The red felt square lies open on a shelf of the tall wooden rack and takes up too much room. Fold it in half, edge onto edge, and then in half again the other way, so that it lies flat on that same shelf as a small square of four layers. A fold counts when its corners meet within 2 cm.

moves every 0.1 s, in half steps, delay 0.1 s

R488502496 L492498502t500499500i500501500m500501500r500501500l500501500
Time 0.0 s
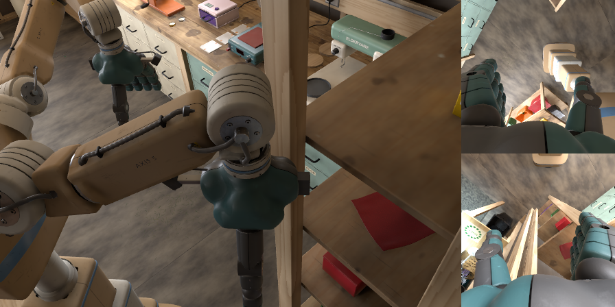C547 R498638332501600500510500599157t500404681i543593684m514593684r486593684l457593684e419600333 L417675465500600499489499401157t500597680i543407683m514407683r486407683l457407683e363613528

R506506498510512494500t500506500i500494500m500494500r500494500l500494500 L498498500500498496500t500494500i500506500m500506500r500506500l500506500e506512504
R534514499526530483500t500511500i500489500m500489500r500489500l500489500e531564457 L510498494500494488500t500488500i500512500m500512500r500512500l500512500e516530510
R548524499538548483500t500511500i500489500m500489500r500489500l500489500e531574445 L522496487498490482500t500488500i500512500m500512500r500512500l500512500e518534512
R548532499546558487500t500510499i500489500m500489500r500489500l500489500e528584441 L530496483495488480500t500489500i500511500m500511500r500511500l500511500e512522508
R542530503548564493500t500509499i500489500m500489500r500489500l500489500e522584443 L538496483493488478500t500490499i500511500m500511500r500511500l500511500e508514504
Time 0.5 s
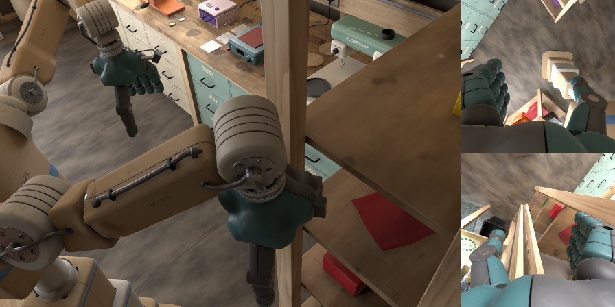C547 R510642333515596522540474588141t500415681i543581684m514581684r486581684l457581684e425614321 L423675463512599498496498400139t500585681i543420684m514420684r486420684l457420684e366617530

R532536507550568503500t500510499i500489500m500489500r500489500l500489500 L544498483489486476500t500490500i500511500m500511500r500511500l500511500e506508502
R526534513552570511500t500510499i500490499m500490499r500490499l500490499 L550496483485486476500t500490500i500511500m500511500r500511500l500511500e494490498
R522538515554570517500t500510499i500490499m500490499r500490499l500490499 L556494484481486478500t500490500i500511500m500511500r500511500l500511500e498498500
R522538513557570522500t500511500i500489500m500489500r500489500l500489500 L564492486474488483500t500490500i500511500m500511500r500511500l500511500e508518506
R524538511557568528500t500511500i500495500m500495500r500495500l500495500 L572492486466488487500t500490500i500511500m500511500r500511500l500511500e516540514
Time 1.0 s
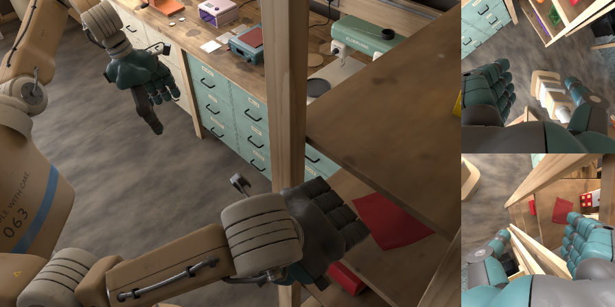C547 R520652337529581551585454525112t500428680i543565683m514565683r486565683l457565683e428638309 L440675457531594485507482402111t500572681i543436684m514436684r486436684l457436684e366617530

R524538515557566530500t500505500i500495500m500495500r500495500l500495500 L578494486460488489500t500490500i500511500m500511500r500511500l500511500e510530510
R522536517557566532500t500505500 L582494486454488487500t500490500i500511500m500511500r500511500l500511500e508534510
R520536517559564536500t500502500i500499500m500499500r500499500l500499500 L584496484452490485500t500490500i500511500m500511500r500511500l500511500
R518534518559562536500t500507500i500497500m500497500r500497500l500497500 L583498480447492481500t500490500i500512500m500512500r500512500l500512500
R516528518553554533500t500501500i500499500m500499500r500499500l500499500 L577502478451494481500t500490500i500512500m500512500r500512500l500512500
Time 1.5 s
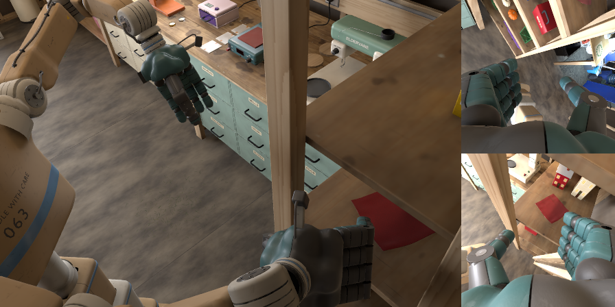C547 R528662342543560567587492451101t500435680i543561683m514561683r486561683l457561683e425660302 L465674451543576451511441420083t500560681i543452684m514452684r486452684l457452684e370633534

R512522514545542527500t500505500i500497500m500497500r500497500l500497500 L565504476464494485500t500489500i500505500m500505500r500505500l500505500
R510518512539536525500t500499500i500501500m500501500r500501500l500501500 L557504472472494489500t500489500i500505500m500505500r500505500l500505500
R510520512539536525500t500499500i500501500m500501500r500501500l500501500 L561504468474494493500t500489500
R512520512545540527500t500499500i500501500m500501500r500501500l500501500 L575506460474494495500t500497499i500504499m500504499r500504499l500504499
R514524514549544531500 L587508452474492497500t500499500i500501500m500501500r500501500l500501500
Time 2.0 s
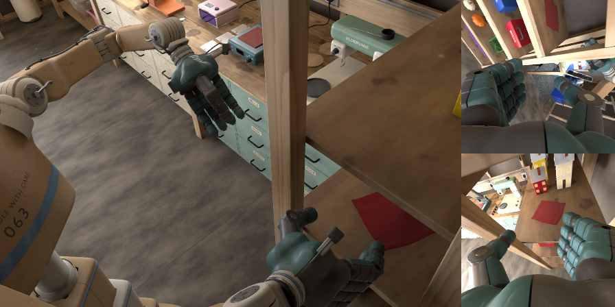C547 R533668347556545569559537428098t500437680i543560683m514560683r486560683l457560683e421675302 L485676443552555434509420441062t500547681i543460684m514460684r486460684l457460684e386673526

R516524518555548535500 L597510443476490501500t500499500i500501500m500501500r500501500l500501500
R517524520559550534500 L602510439478490503500t500491499i500503500m500503500r500503500l500503500
R515522520561548534500 L600510437480490505500t500498500i500500499m500500499r500500499l500500499
R510520518561546532500 L594510437484490506500t500498500i500501500m500501500r500501500l500501500
R508516514557542530500 L584508442486488508500t500499500i500498500m500498500r500498500l500498500
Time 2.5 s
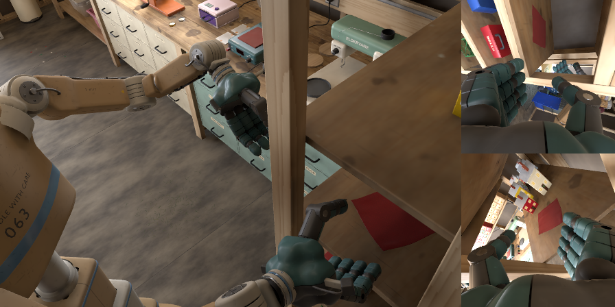C547 R539675351572532562512582444098t500437680i543560683m514560683r486560683l457560683e416689306 L511679429555543428516411458057t500544680i543461683m514461683r486461683l457461683e406694502

R508514514555538529500 L575508448488488508500
R506510512549532523500 L561506458490490506500i500499500m500499500r500499500l500499500
R504508508539526519500 L547504467494492506500
R500502504522516511500 L526500481496494504500
hold
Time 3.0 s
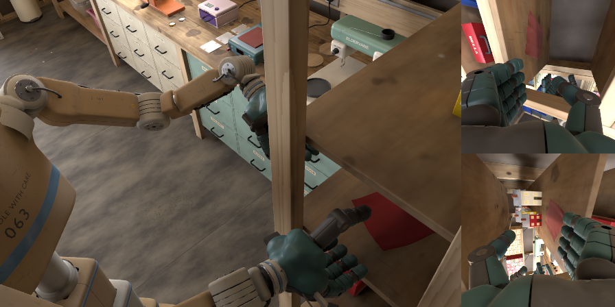C547 R543679354583524550479597487098t500437680i543560683m514560683r486560683l457560683e411699314 L530682417557541429526409468058t500543681i543460683m514460683r486460683l457460683e420696480

L496496500
hold
hold
hold
R496496496 L496494496
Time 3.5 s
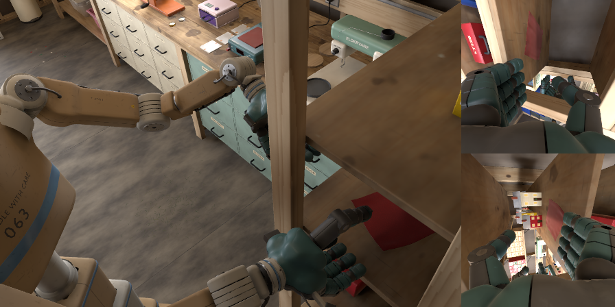C547 R542679354583524550479597487098t500437680i543560683m514560683r486560683l457560683e411699314 L530682417558540429526409469058t500543681i543460683m514460683r486460683l457460683e420696480

R492494496 L494492496
hold
R494494498
R496496498
hold
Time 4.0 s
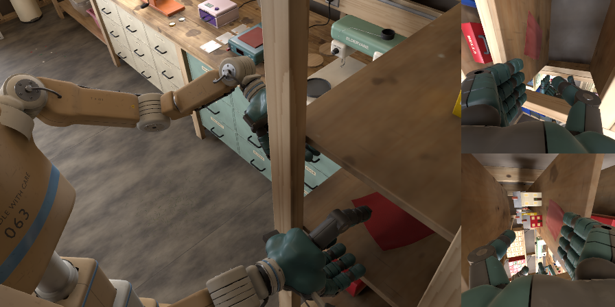C547 R542679354583524550479597487098t500437680i543560683m514560683r486560683l457560683e411699314 L529682417558540429526409469058t500543681i543460683m514460683r486460683l457460683e420696480

R500498500t500496500i500504500m500504500r500504500l500504500
R512498510502504498500
R527500523502508498500t500496500
R543502539502510498500 L496496498
R553504547502514498500
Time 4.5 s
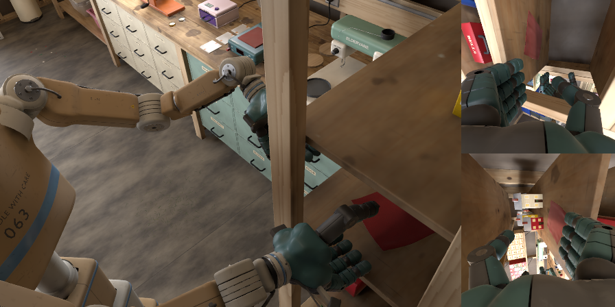C547 R547679358585523547480597489104t500434681i543564683m514564683r486564683l457564683e413698318 L529682417558540429526409469058t500543681i543460683m514460683r486460683l457460683e420696480

R559506550502516496500
R557506550502516496500
R553504549502514498500
R547504545500512498500
R531512533500510498500
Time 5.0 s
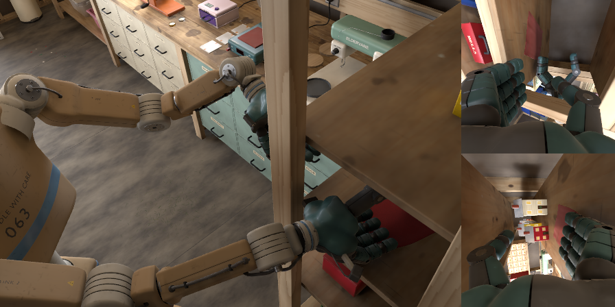C547 R565682371591520537481598493105t500433681i543564683m514564683r486564683l457564683e421685332 L529682417558540429526409469058t500543681i543460683m514460683r486460683l457460683e420696480

R515522522500506498500
R500526508500504498500
R486522496e513438522
R478514491500502502500e504462512
R476500493e502480506
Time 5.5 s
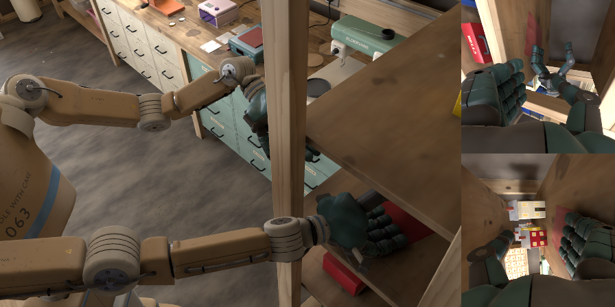C547 R572689376593518533483598494105t500433681i543564683m514564683r486564683l457564683e427664341 L529682417558540429525409469058t500543681i543460683m514460683r486460683l457460683e420696480

Re498496502
Ri500501500m500501500r500501500l500501500
hold
R470498495502494498500i500502500m500502500r500502500l500502500e490544484
R460500487502492500500e481588466
